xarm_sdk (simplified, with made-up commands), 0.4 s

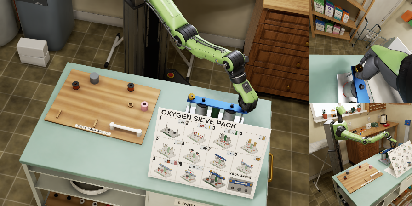R 756 -125 152, 0 0 -100, 100 7 0, 13, tips 14 27 125, 16 65 125, 7 44 70, -10 42 62. Base. Camera 1391 -1108 1500, -49 39 -78, 58 81 4
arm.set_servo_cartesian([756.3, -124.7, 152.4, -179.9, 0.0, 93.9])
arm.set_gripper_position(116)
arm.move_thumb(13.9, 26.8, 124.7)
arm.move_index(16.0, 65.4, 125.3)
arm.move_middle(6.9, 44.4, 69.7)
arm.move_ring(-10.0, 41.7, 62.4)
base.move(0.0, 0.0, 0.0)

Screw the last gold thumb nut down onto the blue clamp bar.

arm.set_servo_cartesian([756.1, -124.1, 153.2, -179.9, 0.0, 93.9])
arm.set_gripper_position(175)
arm.move_thumb(9.8, 22.9, 124.8)
arm.move_index(20.1, 69.9, 125.4)
arm.move_middle(6.9, 44.3, 68.9)
arm.move_ring(-9.9, 41.7, 62.5)
base.move(0.1, 0.0, 0.0)
